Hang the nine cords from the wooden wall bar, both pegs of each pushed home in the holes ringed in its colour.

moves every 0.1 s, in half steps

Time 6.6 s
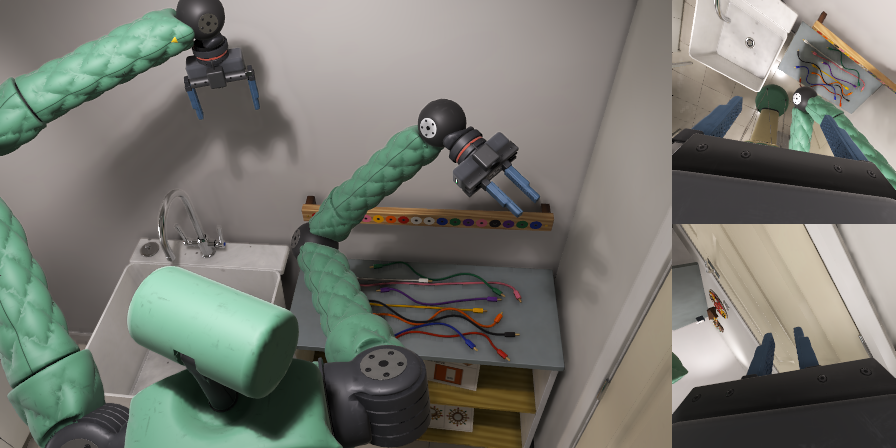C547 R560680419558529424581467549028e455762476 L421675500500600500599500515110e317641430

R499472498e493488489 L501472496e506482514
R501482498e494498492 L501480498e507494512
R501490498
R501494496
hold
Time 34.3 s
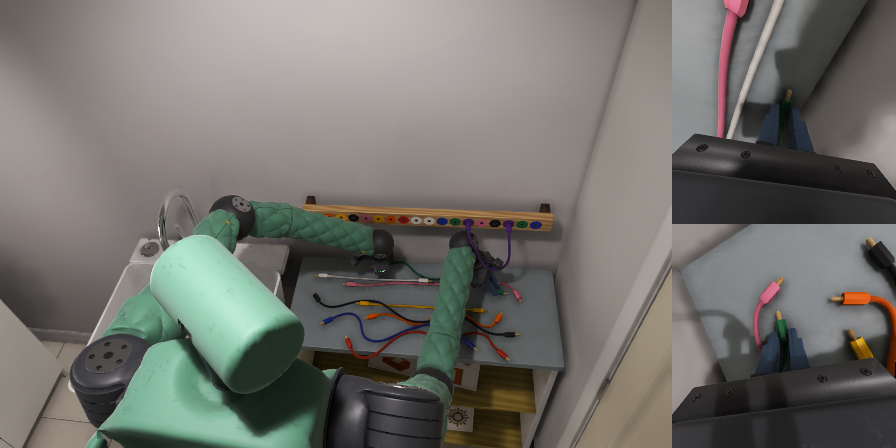C547 R585881515549584478458500409014e518828407 L493881550496594534491465593015e403750491

R449486468499482498500 L499480477496518499500
R444480451499472498500 L497464461494528498500e483478509
R455470442499464496500 L496456446494534498500
R467470429499460496500 L494458431494538500500
R476474422501460498500 L499468420491540501500e463496505
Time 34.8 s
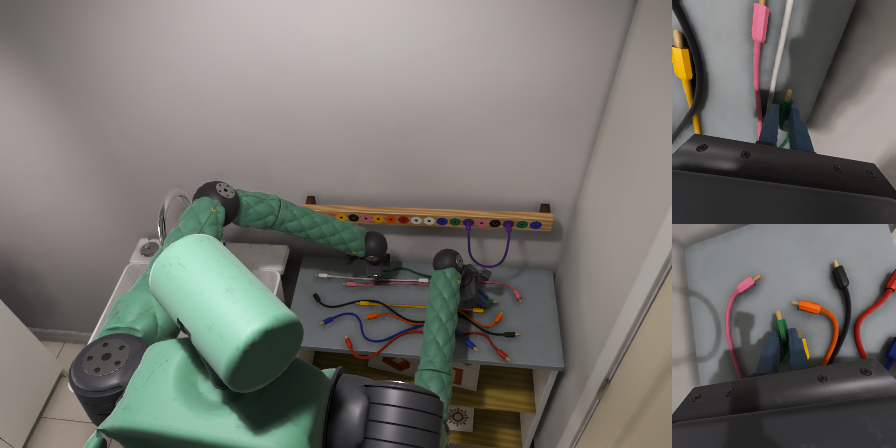C547 R574876501556583493486501401014e513840384 L493873537506595530518470594015e395741495

R483478418500460500500 L517460426491540501500e468510503
R487478421498460499500 L534452435491540501500
R498460432499460498500 L548444452493540504500
R509440444500460500500 L557438459493540504500
R519424464500460500500 L557438463493538504500
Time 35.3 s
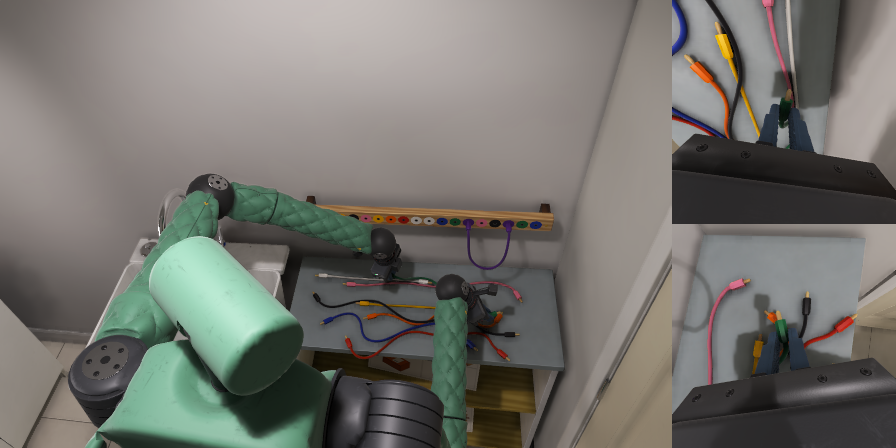C547 R573865483555582514523501403014e520847355 L504860523512597519551477583015e393735496

R523416480500460500500 L557438465493538504500
R525412493500460500500e574482483 L557436469494540505500
R527408502500460500500e579478495 L556434473494540505500
R529408509501460498500e579474503 L556436473494540505500
R528410513501460498500e576472511 L558436474494540506500
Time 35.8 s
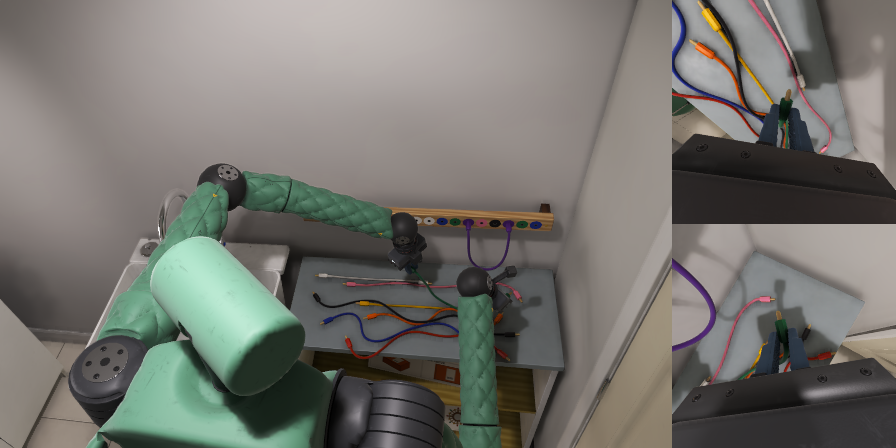C547 R580843483547582533557500418014e538843348 L519844516513599509579484560015e401728496

R528414519500462500500e576468519 L557436478496538507500
R530416526500460500500 L558436480496538505500
R531420537500460500500 L559436485498540506500
R529422549500460500500 L560434489498540508500
R527434561502460501500 L562436496498540508500
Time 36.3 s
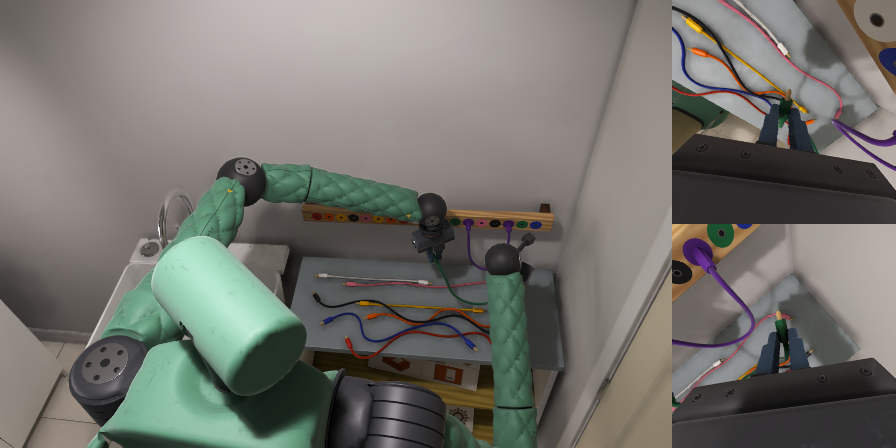C547 R589822493533582547582500443014e558834353 L536828512508600502595492529015e415722493

R527450569502460501500 L558440507498538506500
R525462577502460501500 L556444521500540506500
R522472580500460500500 L550452534500540506500
R518484570501462498500 L535468542500538506500
R513492554502468499500 L521482540500532506500
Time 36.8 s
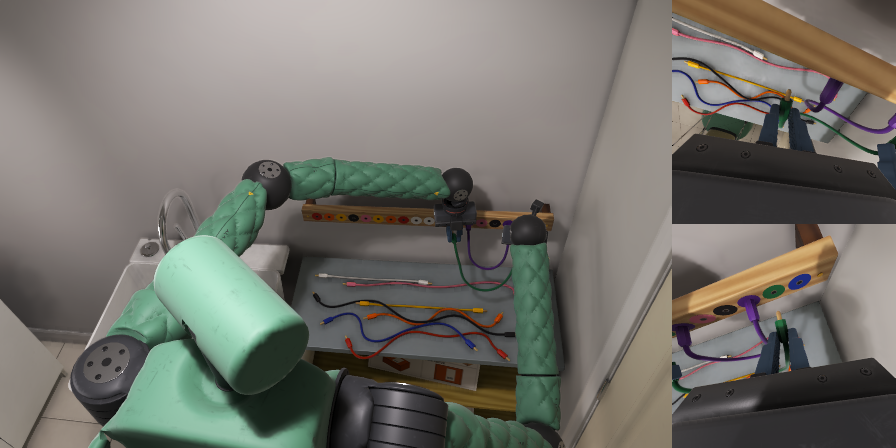C547 R596816513515582555597500475014e571823367 L549817520502600499600498494015e430721488

R508498534502476501500 L508490530503522505500
R505496518500486500500 L501494517503512503500
R502498507 L495496509502506501500
R499498502500496500500 L495496503500504500500
hold
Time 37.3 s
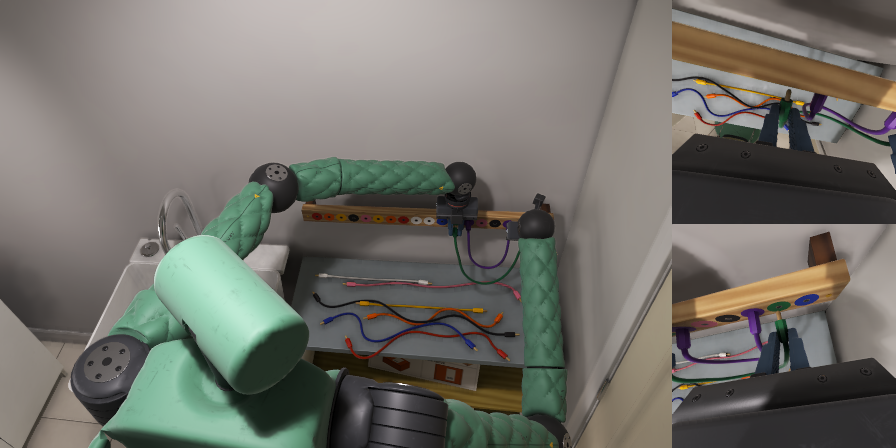C547 R597816517509582557599500485014e574820370 L550816524500600500599500485015e433722486

R500496500 L498496499
hold
hold
hold
hold
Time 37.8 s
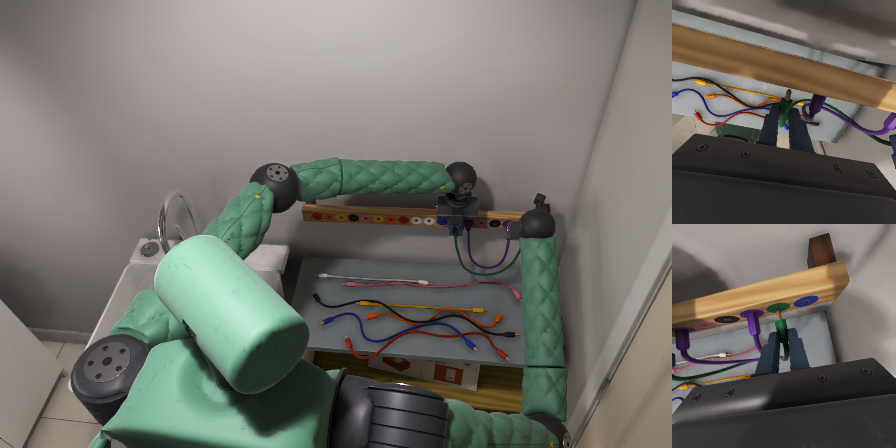C547 R598816517508582557599500485014e574820370 L550817524500600500599500485015e434723486

hold
hold
hold
hold
hold
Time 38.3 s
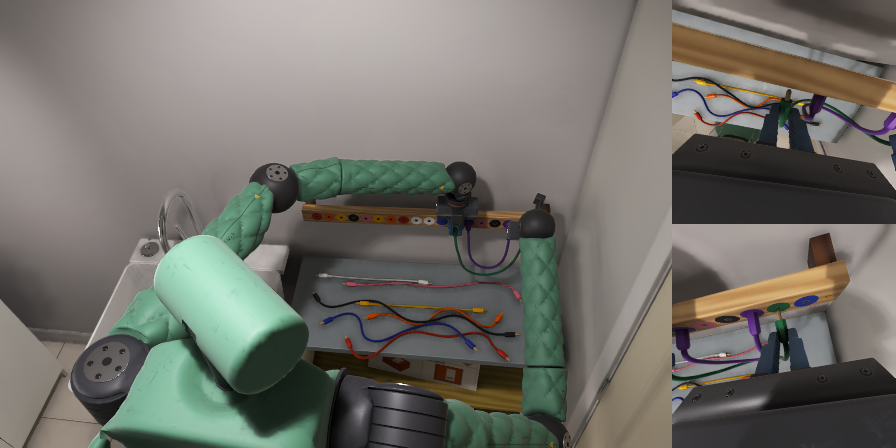C547 R597816517508582557599500485014e574820370 L550816524500600500599500485015e434722486

hold
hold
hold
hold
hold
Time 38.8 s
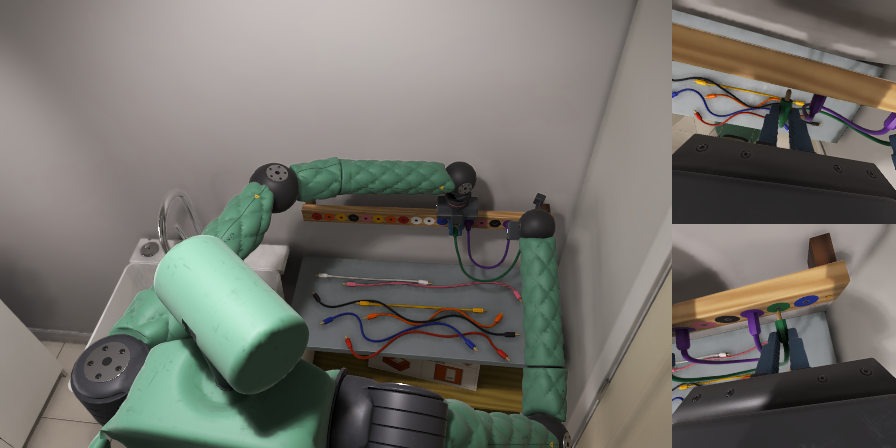C547 R597816517508582557599500485014e574820370 L550816524500600500599500485015e434722486

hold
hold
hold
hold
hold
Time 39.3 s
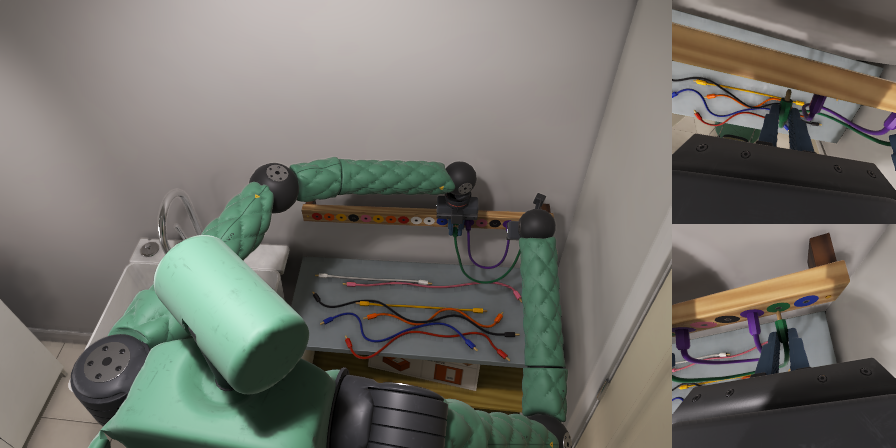C547 R597816517508582557599500485014e574820370 L550816524500600500599500485015e434722486

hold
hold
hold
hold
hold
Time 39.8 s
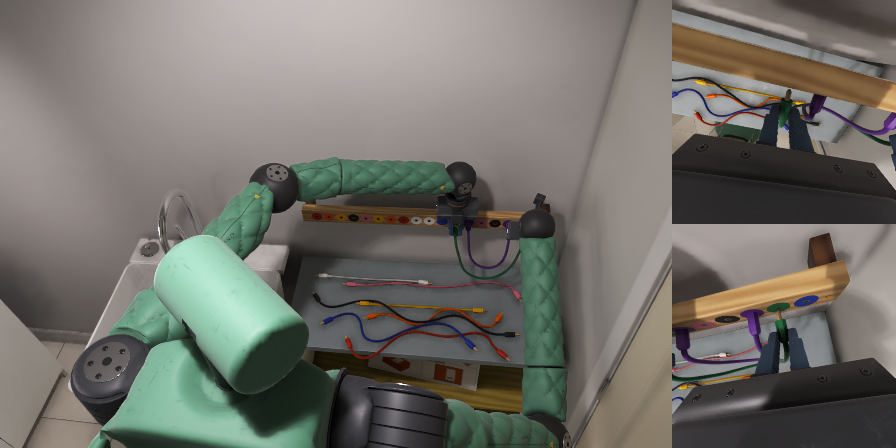C547 R597816517508582557599500485014e574820370 L550816524500600500599500485015e434722486

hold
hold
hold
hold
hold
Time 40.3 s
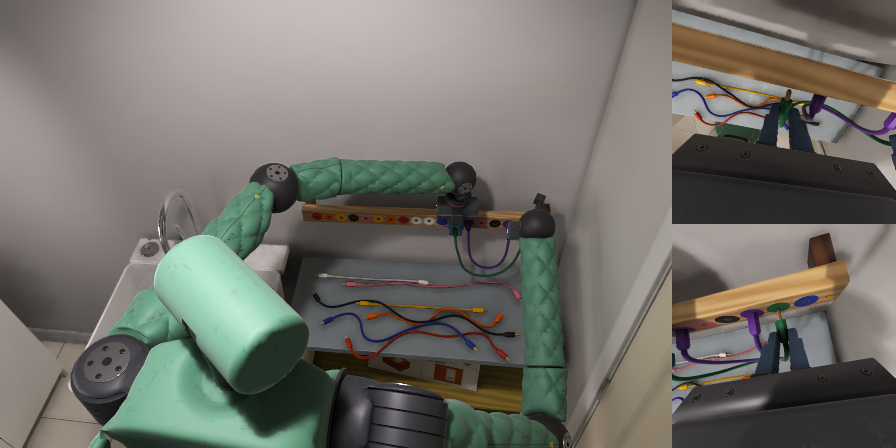C547 R597816517508582557599500485014e574820370 L550816524500600500599500485015e434722486

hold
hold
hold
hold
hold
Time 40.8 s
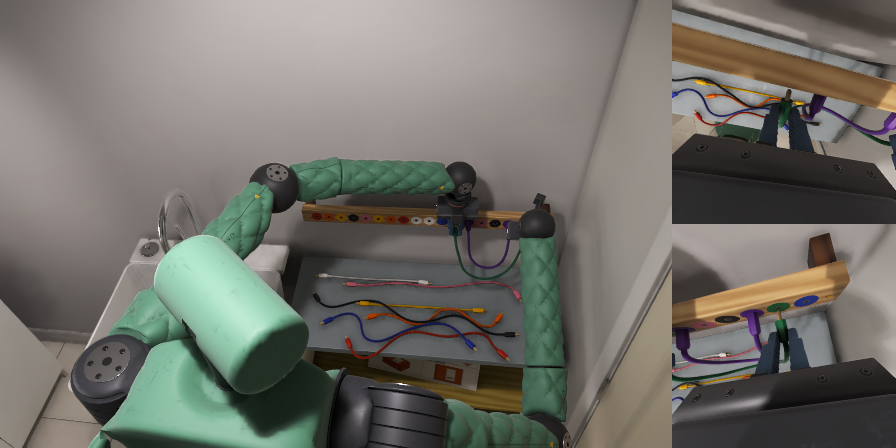C547 R597816517508582557599500485014e574820370 L550816524500600500599500485015e434722486

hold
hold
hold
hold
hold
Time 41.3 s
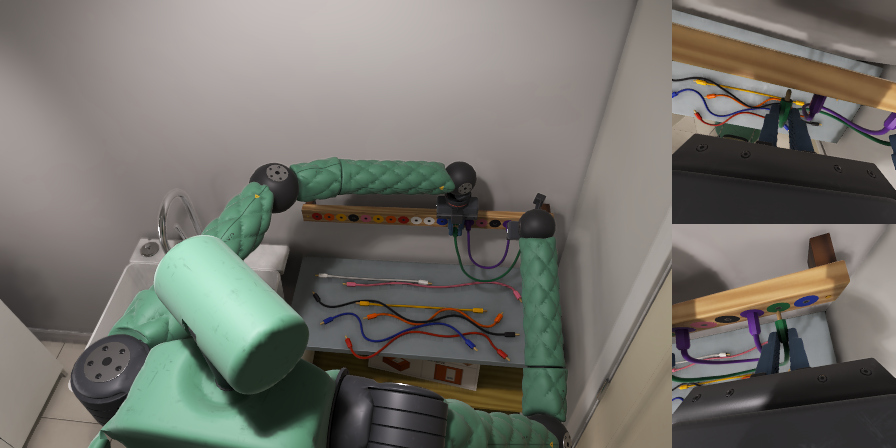C547 R597816517508582557599500485014e574820370 L550816524500600500599500485015e434722486

R499496504498504499500 L498496506
R501496511496508499500 L499494516502502499500
R500496521496506499500 L501494523
R501496525 L501494525
R502496528 L499496529
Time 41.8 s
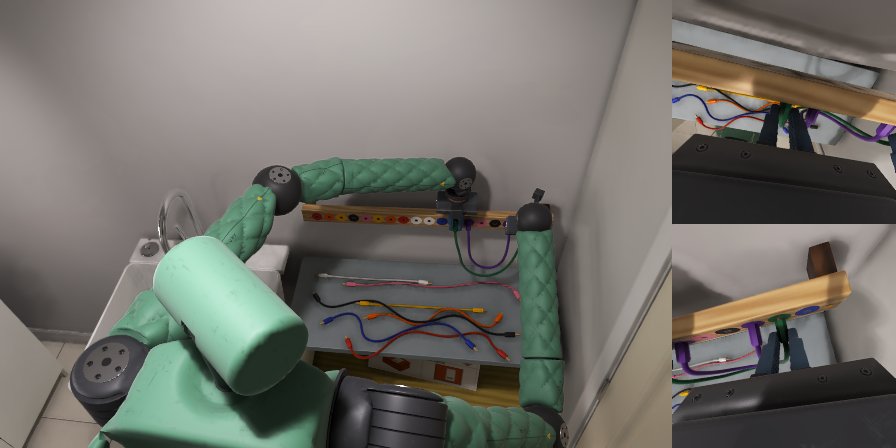C547 R598816521511584554598500481014e574818375 L551816529500600500599500484015e436724485

R501496525 L500498527502500499500
R500498519504500499500 L498498520
R501498517506500500509 L500498515504498499509
R500498513506500500490 L499498510
R501498511505500497493 L500498508
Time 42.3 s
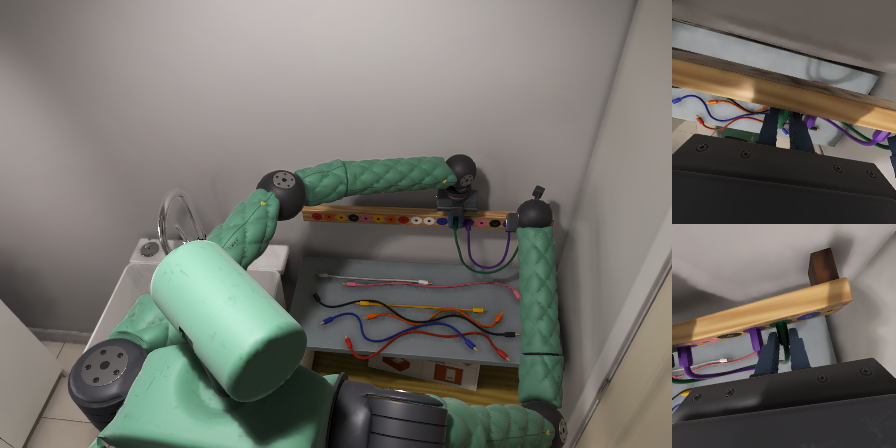C547 R598816523510584554598500481015e574817378 L551816531500600500599500485016e438725484

R499500504502500499497 L498500501
R497496495 L496498493
R496496493 L495496488
R497496491502500499513 L494496486500500500513
hold
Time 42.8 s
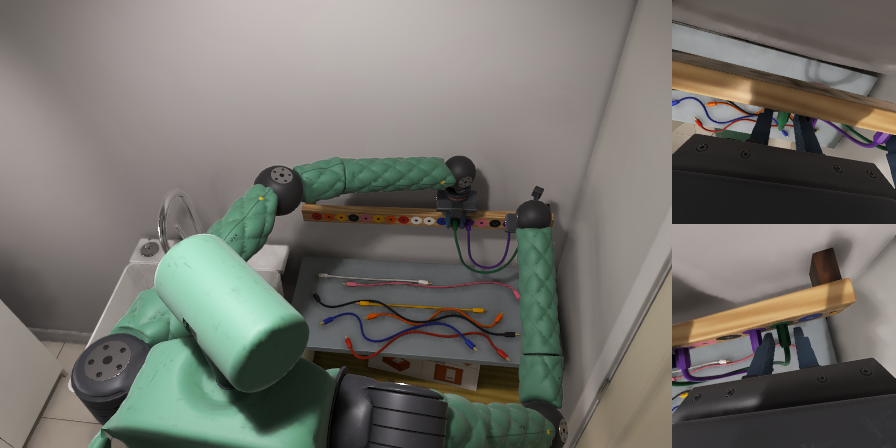C547 R598817523511583554598499482027e574818377 L551817531500600501599500485029e436724485

hold
L497494495
hold
hold
hold
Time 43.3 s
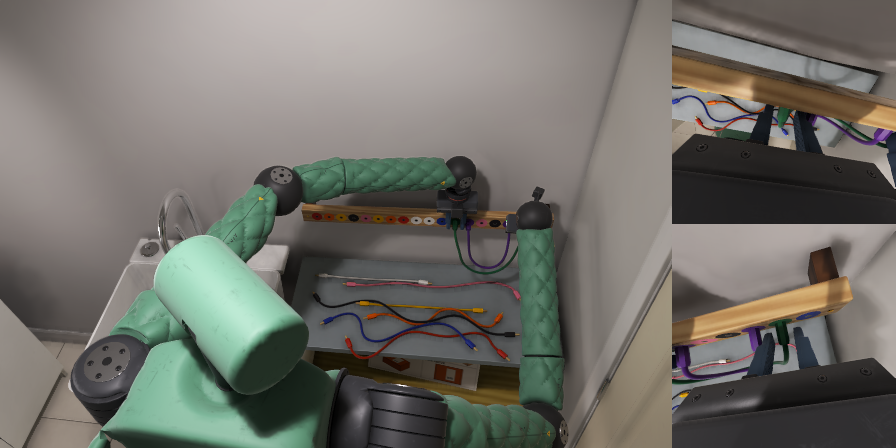C547 R598816522511583554598499482027e574818376 L551816530500600501599500485029e436724485

hold
R497496497
R497496495500502500500 L495494494
R503496484499508502500 L495490488500494500500
R507496471498516501500 L492484479500486500500
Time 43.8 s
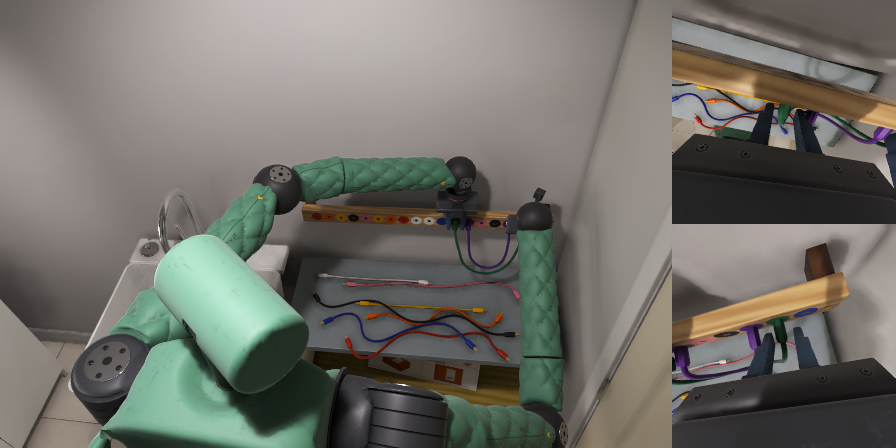C547 R599816520512583554597500478027e574818375 L551815529500600501599500487029e436723485

R508494454495526503500 L485478466502482499500
R507490444493534502500 L476478455502480499500
R508490433491538503500 L467482452502478499500
R505496430493540504500 L463488451502478501500e483482507
R505502430493540504500 L457496456502478501500e479484508
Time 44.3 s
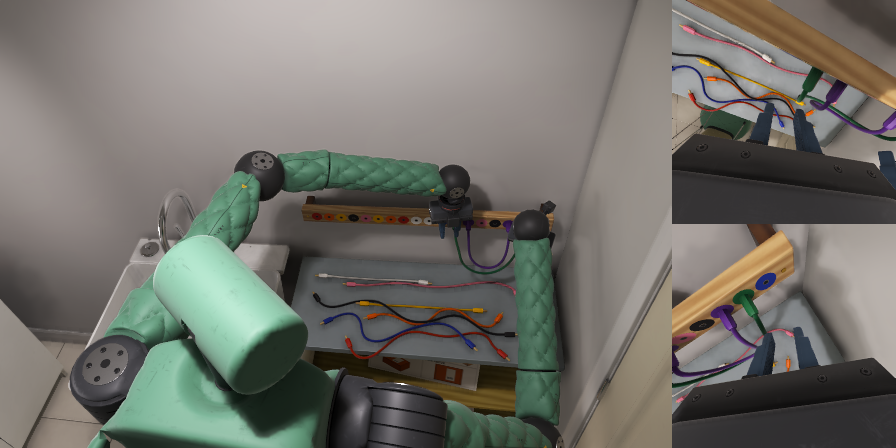C547 R601816505525587543586501449027e571822369 L544812517500600503600500506029e427715489

R505510430492540506500 L452502460502476501500e474496511
R504516432492540506500e488508498 L445510468502476501500e470504510
R501520435492538506503e473520492 L446516473502478501500
R503530436492538506500 L445522481502478501500
R504536440493540508500 L445524487502478501500
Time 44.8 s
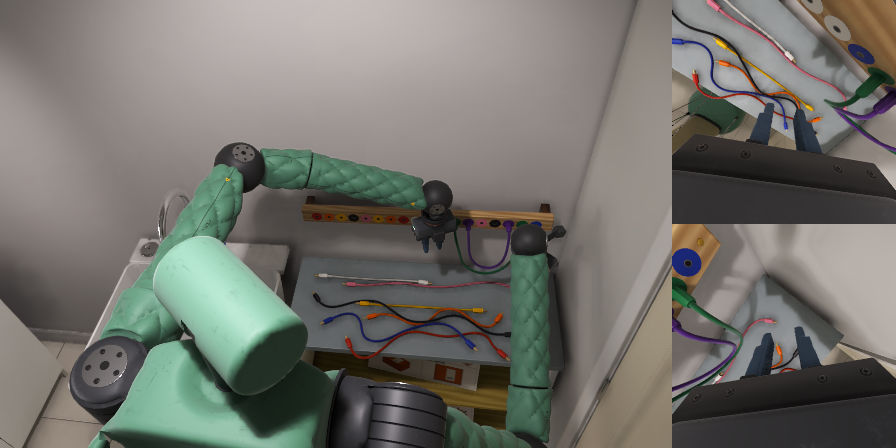C547 R603822488532591526562501422030e564828363 L531817511499600506596500527029e416711493

R504542447493540508500 L445528496502478501500
R504544451493540508500 L446530498501478502500
R503550455495540509500 L445532502501478502500
R505550457495540509500 L447532503504478501500
R503552461495540509500 L448534507504478501500
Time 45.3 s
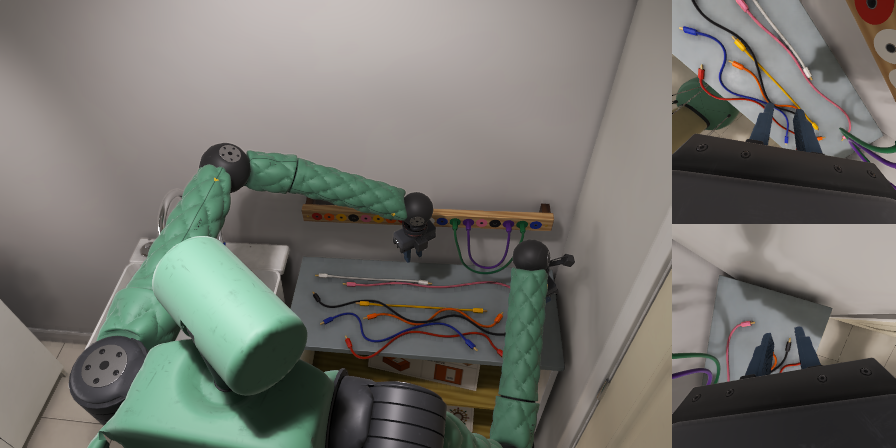C547 R605835476530595511530501405030e554835360 L517826511496600508589500546029e407712495

R505550464497538510500 L448534505502478501500
R502550467497538510500 L450534508502478501500
R503548470498538508500 L449536509501476502500
R501550471500538508500 L451536510501478502500
R502550473499538510500 L452534513504478501500e491522501
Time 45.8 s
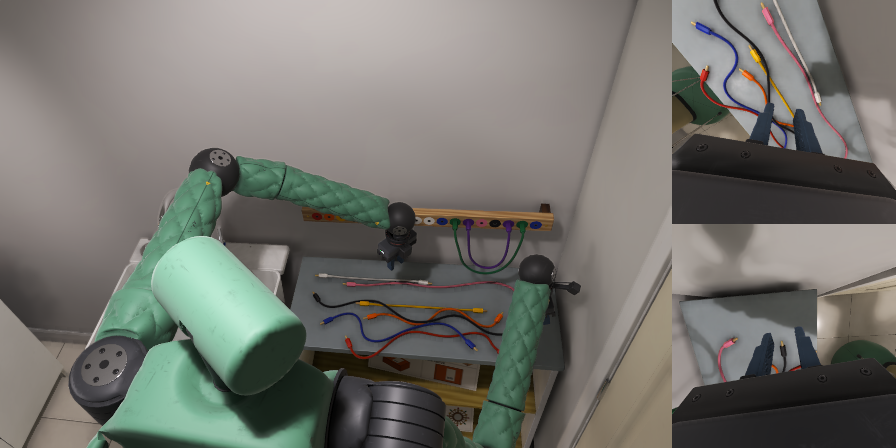C547 R606850468523597500495501400030e543839361 L504836514493599508577500563029e399716497

R503548478499538510500e470506522 L452534513504478501500
R501548484501538511500e471506527 L453534511501478502500
R501548490501538509500 L452536513501478502500
R502548499501538509500 L452536514501478502500
R503542509503538509500 L452538514502478501500
